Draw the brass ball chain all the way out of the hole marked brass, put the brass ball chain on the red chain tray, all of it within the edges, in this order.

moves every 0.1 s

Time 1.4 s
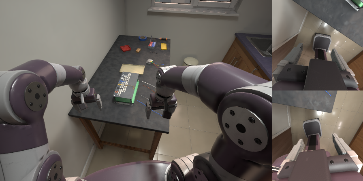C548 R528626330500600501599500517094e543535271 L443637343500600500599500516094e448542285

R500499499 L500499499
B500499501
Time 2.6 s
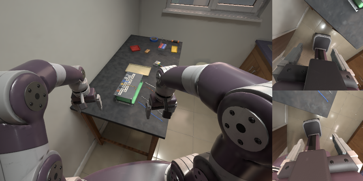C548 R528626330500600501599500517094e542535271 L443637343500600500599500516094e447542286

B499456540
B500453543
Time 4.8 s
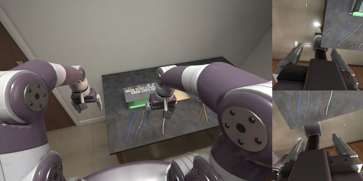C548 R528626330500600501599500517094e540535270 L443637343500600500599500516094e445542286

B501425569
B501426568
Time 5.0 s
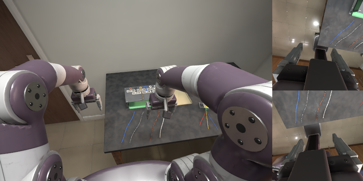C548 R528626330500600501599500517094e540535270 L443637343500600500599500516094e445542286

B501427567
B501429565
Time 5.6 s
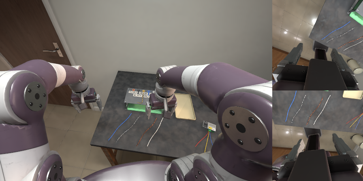C548 R527626330500600501599500517094e540535270 L443637343500600500599500516094e445542286

B500439556
B500442553
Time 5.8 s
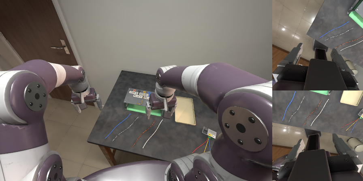C548 R527626330500600501599500517094e540535271 L443637343500600500599500516094e445542286

B500446550
B500449547
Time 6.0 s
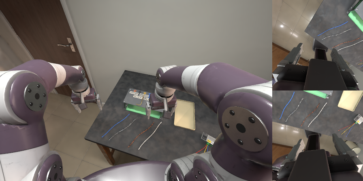C548 R527626330500600501599500517094e540535270 L443637343500600500599500516094e445542286

B500452544
B499455541
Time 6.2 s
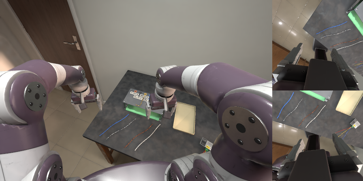C548 R527626330500600501599500517094e541535270 L443637343500600500599500516094e446542286

B499458538
B499462535
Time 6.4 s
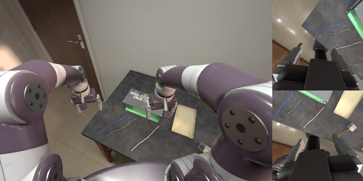C548 R527626330500600501599500517094e541535271 L443637343500600500599500516094e446542286

B500466532
B499470528
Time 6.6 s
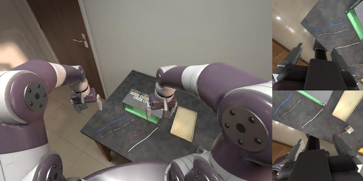C548 R527626330500600501599500517094e541535271 L443637343500600500599500516094e446542286

B499474524
B499478520
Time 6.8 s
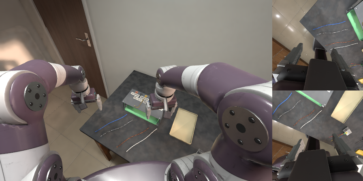C548 R527626330500600501599500517094e542535271 L443637343500600500599500516094e447542285

B500482517
B500486513
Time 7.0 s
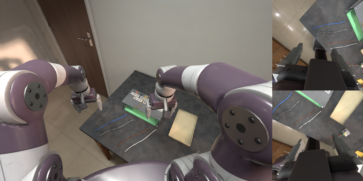C548 R527626330500600501599500517094e542535271 L443637343500600500599500516094e447542285

B500490509
B499494505
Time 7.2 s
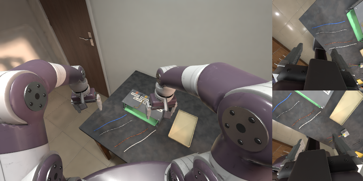C548 R527626330500600501599500517094e543535271 L443637343500600500599500516094e447542285

hold
hold
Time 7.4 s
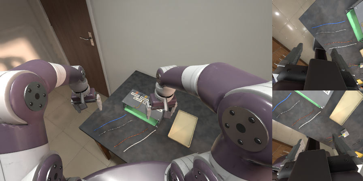C548 R527626330500600501599500517094e543535271 L443637343500600500599500516094e448542285

hold
hold
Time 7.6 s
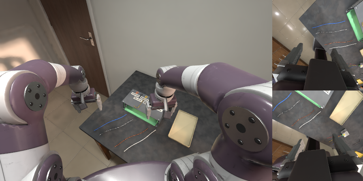C548 R528626330500600501599500517094e544535271 L443637343500600500599500516094e448542285

hold
hold
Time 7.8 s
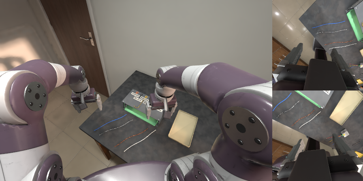C548 R528626330500600501599500517094e543535271 L443637343500600500599500516094e448542285

hold
hold
R499503503500501500489
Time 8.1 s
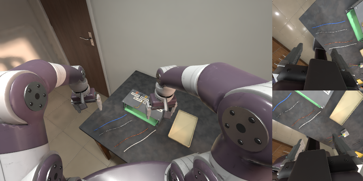C548 R528626330500600501599500517094e543535271 L443637343500600500599500516094e448542285

R497507508500503500478
R494514515500507500500
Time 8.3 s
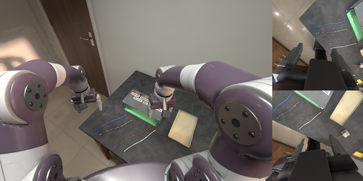C548 R527627332500600501599500515072e543535274 L443637343500600500599500516094e448542285

R492522523500510500488
R489529531500512500500
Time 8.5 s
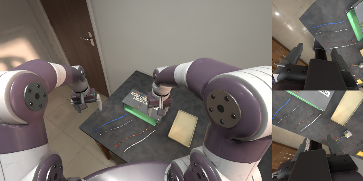C548 R525632337500600500600500507060e540536281 L443637343500600500599500516094e448542285

R487534537501514500489e485512553 Le500501500
R486536539501515500500
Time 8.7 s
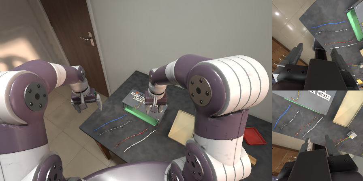C548 R522640344500600500600500497049e537539292 L443638343500600500599500516094e448543285

R486536539501516500488
R486536540501516500500
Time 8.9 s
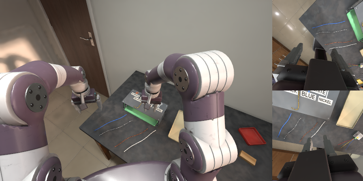C548 R520648353501600499599499486037e534544303 L443638343500600500599500516094e448543285

R487536540501516500489
R487536539502515501500
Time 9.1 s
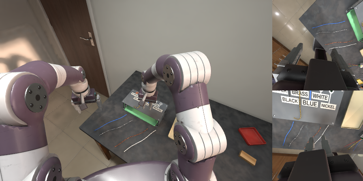C548 R517656362501600499597499474026e530551314 L443638342500600500599500516094e448543285

R487536537502515501500
R488534534501514500500
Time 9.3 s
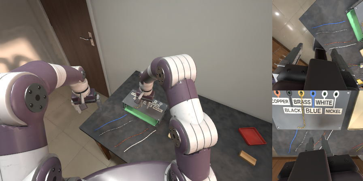C548 R514663370500600499593499464026e528558322 L443638342500600500599500516094e448543284

R489532531501512500500
R491527525502510500500
